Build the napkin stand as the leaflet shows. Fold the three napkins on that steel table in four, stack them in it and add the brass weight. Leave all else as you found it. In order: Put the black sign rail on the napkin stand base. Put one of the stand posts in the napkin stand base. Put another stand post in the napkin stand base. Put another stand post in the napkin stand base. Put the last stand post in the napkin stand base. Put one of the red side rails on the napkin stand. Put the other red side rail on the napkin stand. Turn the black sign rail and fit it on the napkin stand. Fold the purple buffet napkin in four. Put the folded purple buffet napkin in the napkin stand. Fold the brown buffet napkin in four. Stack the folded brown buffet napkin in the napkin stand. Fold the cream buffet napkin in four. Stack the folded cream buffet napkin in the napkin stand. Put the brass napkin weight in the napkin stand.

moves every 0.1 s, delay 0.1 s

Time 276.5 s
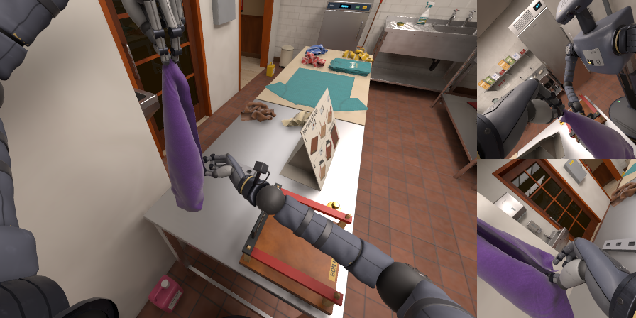C545 R471609349400504506506500600008t515530625i515563626m506544574r490540566l478539560e580618273 L467534344525595481426531559000t513459625i524452625m506449626r490457556l478458551e401534316 E514545

hold
R500500499
hold
hold
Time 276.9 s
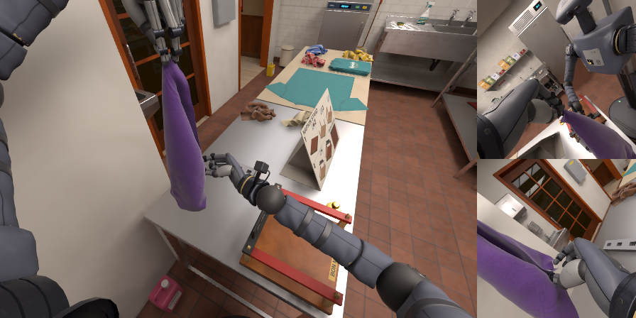C545 R471608349400504506506500600008t515530625i515563626m506544574r490540566l478539560e580619273 L467534344525595481426531559000t513459625i524452625m506449626r490457556l478458551e401534316 E514545

R500500500
hold
hold
hold
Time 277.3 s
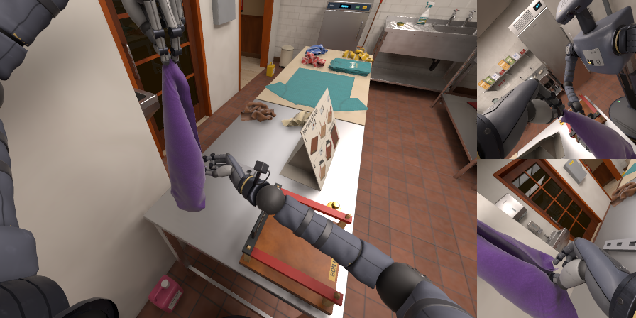C545 R471609349400504506506500600008t515530625i515563626m506544574r490540566l478539560e580619273 L467534344525595481426531559000t513459625i524452625m506449626r490457556l478458551e401534316 E514545

hold
hold
hold
hold
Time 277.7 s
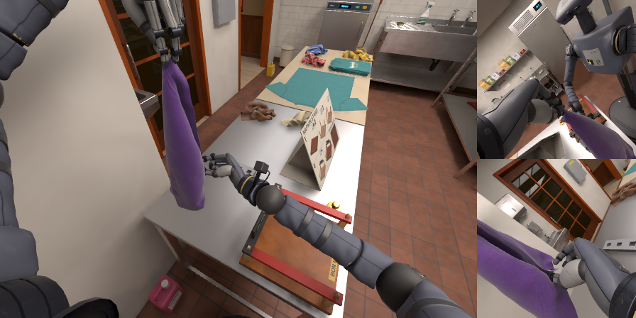C545 R471609349400504506506500600008t515530625i515563626m506544574r490540566l478539560e580619273 L467534344525595481426531559000t513459625i524452625m506449626r490457556l478458551e401534316 E514545

hold
hold
hold
hold
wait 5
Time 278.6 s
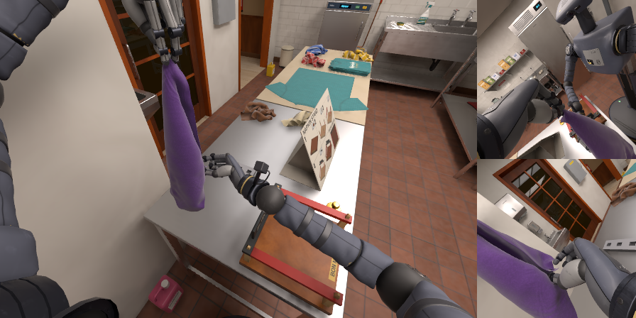C545 R471609349400504506506500600008t515530625i515563626m506544574r490540566l478539560e580619273 L467534344525595481426531559000t513459625i524452625m506449626r490457556l478458551e401534316 E514545

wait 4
Rt500506500i501494500
hold
Rt500506500i501494500
Rt499506500i500494500
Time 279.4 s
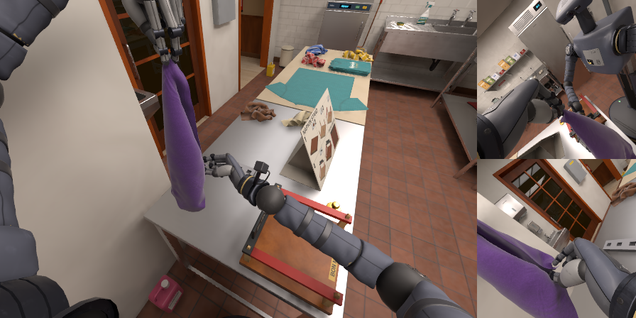C545 R471609349400504506506500600004t515533625i516560626m506544574r490540566l478539560e580619273 L467534344525595481426531559000t513459625i524452625m506449626r490457556l478458551e401534316 E514545

Rt499505500i500494500
Rt500506499i501493499
Rt500507499i501493498
hold
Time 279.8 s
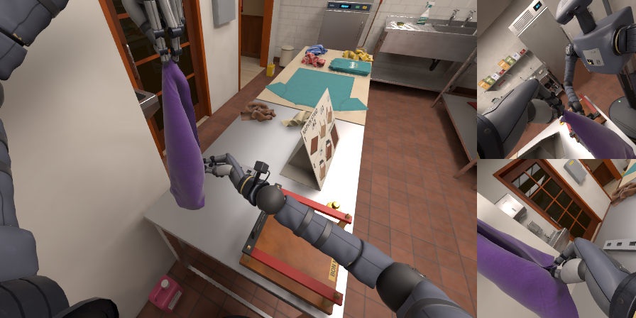C545 R471609349400504506506500600000t515539625i516554626m506544574r490540566l478539560e580619273 L467534344525595481426531559000t513459625i524452625m506449626r490457556l478458551e401534316 E514545

Rt500505499i500497499
Rt501507497i501492497m500500499r500500499l500500499
Rt501511496i502487496m500500497r500500497l501500497
Rt502513495i503486495
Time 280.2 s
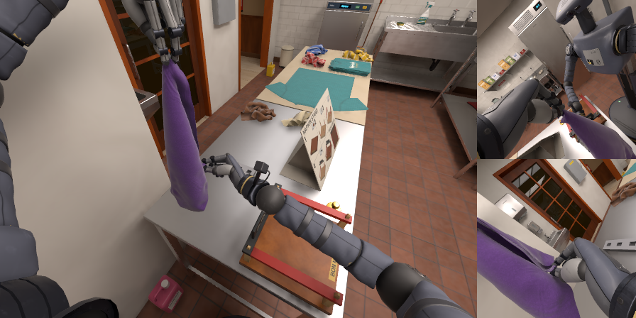C545 R471609349400504506506500600000t514540625i516554626m506544574r490540566l478539559e580619273 L467534344525595481426531559000t513459625i524452625m506449626r490457556l478458551e401534316 E514545

Rm500500497r500500497l501501497
Ri502487495m500500497r500500497l501500497
Rm500500497l500500498
Rm500500497r500500497l500500498
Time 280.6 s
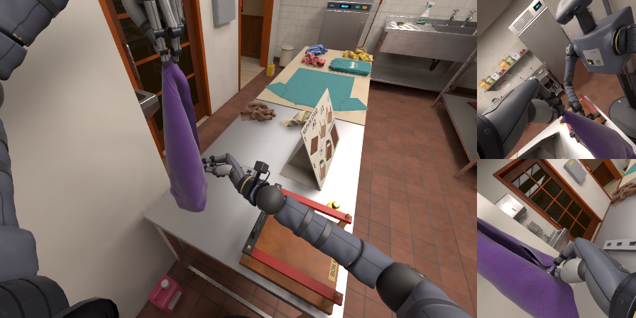C545 R471609349400504506506500600000t515540625i518552626m506544570r490540562l479540556e580619273 L467534344525595481426531559000t513459625i524452625m506449626r490457556l478458551e401534316 E514545

Rm500500497l500500498
Rt502512496m500500497r500501497l500501498
Rm500500497l500501498
Rm500500497
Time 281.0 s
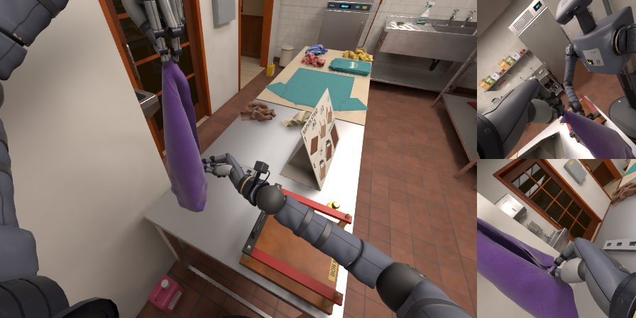C545 R471609349400504506506500600000t514541625i516552626m506544566r490540559l479540553e580619273 L467534344525595481426531559000t513459625i524452625m506449626r490457556l478458551e401534316 E514545

Rm500501498r499501499l500501499
Rm500501498r499501499l500501499
hold
Rr500501499
hold
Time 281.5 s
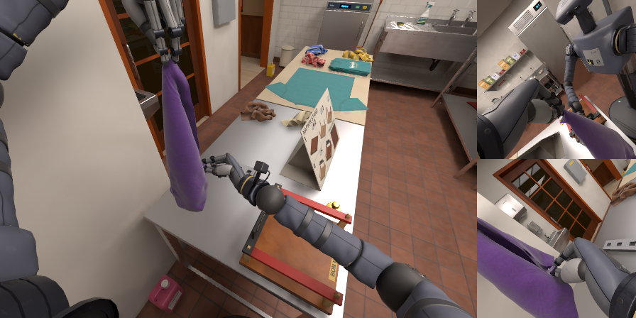C545 R471609349400504506506500600000t514541625i516552626m506545563r490542556l478542551e580619273 L467534344525595481426531559000t513459625i524452625m506449626r490457556l478458551e401534316 E514545

Rr500501499
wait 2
R503499498500501500500
R505498496500502499500
R508497494500502497500
R511496493500502496500
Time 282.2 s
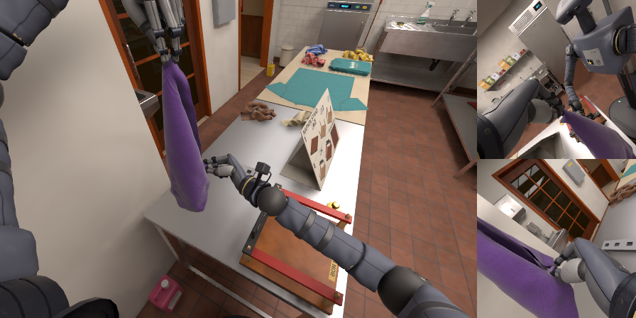C545 R473608348400505508508500600000t514541625i516552626m506545563r490543556l478542551e580620272 L467534344525595481426531559000t513459625i524452625m506449626r490457556l478458551e401534316 E514545

R513495492500502497500
R512496491500502497500
R511496492500502496500
R511496492500502496500
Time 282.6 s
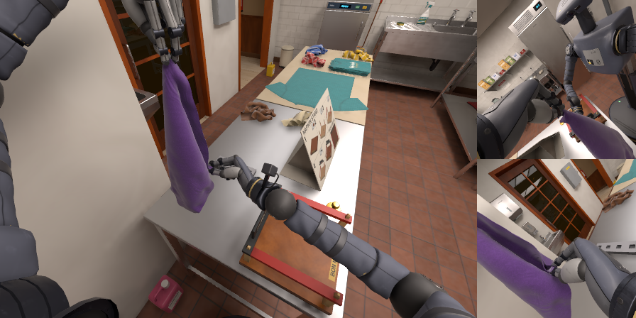C545 R478607345401511511511500599000t514541625i516552626m506545563r490543556l478542551e585620269 L467534344525595481426531559000t513459625i524452625m506449626r490457556l478458551e401534316 E514545

R512496492500502497500
R511496492500502497500e511497495
R509497494500502497500e509496497
R506497495500501498500
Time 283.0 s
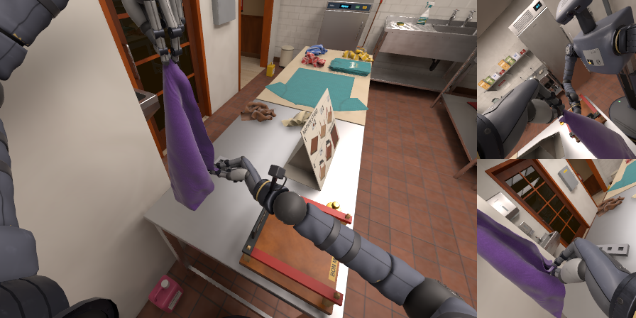C545 R483605341402516514514499599000t514541625i516552626m506545563r490543556l478542551e589619266 L467534344525595481426531559000t513459625i524452625m506449626r490457556l478458551e401534316 E514545

R503499497
hold
R500500500
hold
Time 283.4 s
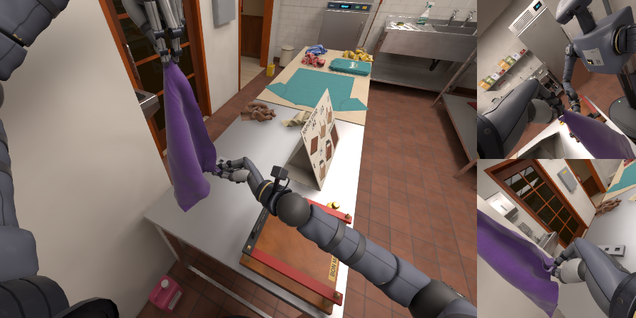C545 R484605341403517515515499599000t514541625i516552626m506545563r490543556l478542551e591618266 L467534344525595481426531559000t513459625i524452625m506449626r490457556l478458551e401534316 E514545

hold
hold
hold
hold
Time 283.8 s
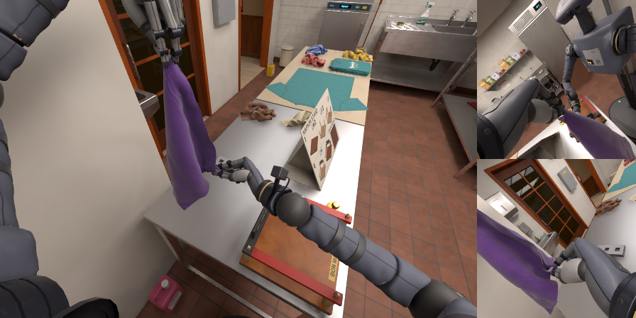C545 R484605341403517515515499599000t514541625i516552626m506545563r490543556l478542551e591618266 L467534344525595481426531559000t513459625i524452625m506449626r490457556l478458551e401534316 E514545

hold
hold
hold
hold
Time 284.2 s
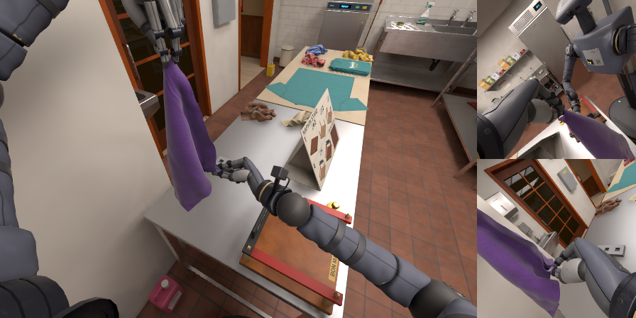C545 R484605341403517515515499599000t514541625i516552626m506545563r490543556l478542551e591618266 L467534344525595481426531559000t513459625i524452625m506449626r490457556l478458551e401534316 E514545

hold
hold
hold
R502497499500501497500 L496502503500497500500
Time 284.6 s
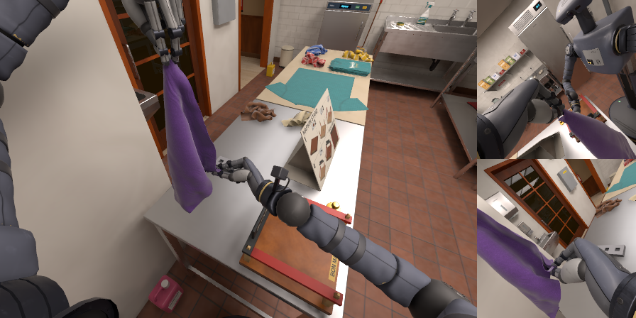C545 R484605341403517515515499599000t514541625i516552626m506545563r490543556l478542551e591618266 L467534344525595481426531559000t513459625i524452625m506449626r490457556l478458551e401534316 E514545

R504493499501501493500 L490504506500493500500
R505490498502500489500 L484507509500488500500
R506488498502500486500 L480509512500485500500
R507487497502500485500 L478510514500483500500
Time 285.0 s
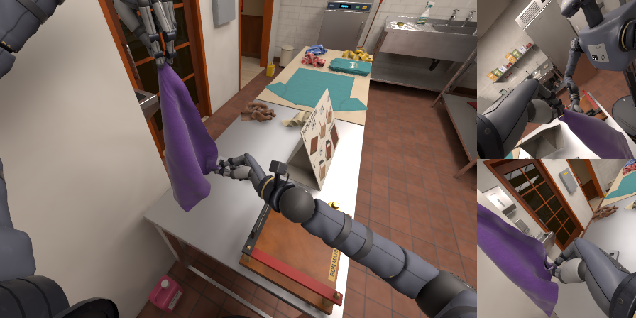C545 R485603340405526516515497599000t514541625i516552626m506545563r490543556l478542551e593614269 L463536347526595483420531551000t513459625i524452625m506449626r490457556l478458551e397536314 E514545

R508486497502500484500 L479510513500483500500
R508487497502500484500e511468519 L480510513500483500500e481506484
R508487497502500485500e509468518 L480510513500483500500
R507486497502500485500 L479510513501484500500
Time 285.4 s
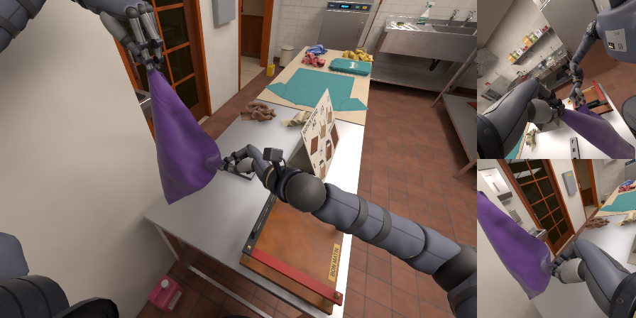C545 R490597339414549517514490598000t514541625i516552626m506545563r490543556l478542551e599602276 L454541354530595491409531526000t513459625i524452625m506449626r490457556l478458551e388539308 E514545

R505485497502500485500 L480511513501484501500
R504486498502499485500 L481513513500483501500
R504486498502500485500 L483514512500483500500
R504485498502501485500 L485515510500483500500
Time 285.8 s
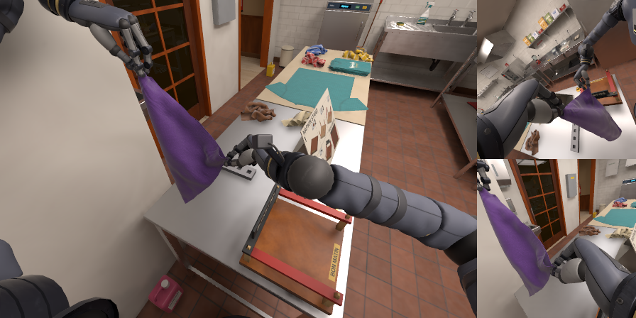C545 R493592338427566519511484598000t514541625i517552626m506545563r490543556l478542551e600589283 L445546360531595499405531503000t514459625i524451625m506449626r490457556l478458551e382543302 E514545

R503483499501502485500 L487516509500483500500
R502482499501502485500e489465517 L488517508500483500500
R501482499501502485500 L489518508501484500500
R500483500501502485500 L490520508501484500500
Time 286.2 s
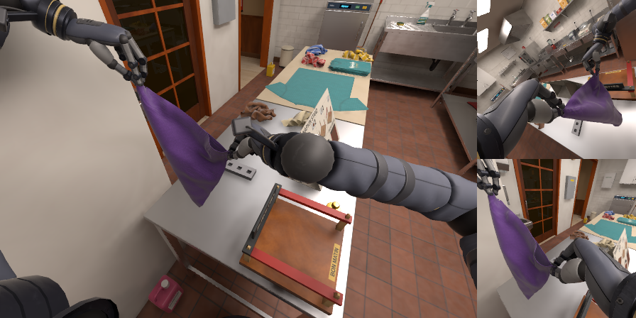C545 R494585337445580522509480598000t514541625i517552626m506545563r490543556l478542551e597576290 L439553365530595507407531479000t514459625i524451625m506449626r490457556l478458551e376547295 E514545

R499483500501502486500 L491521508500483500500
R499482500501502486500 L491520507500483500500
R499482500501503486500 L491520507500483500500
R499482500501503485500 L491520507500483500500
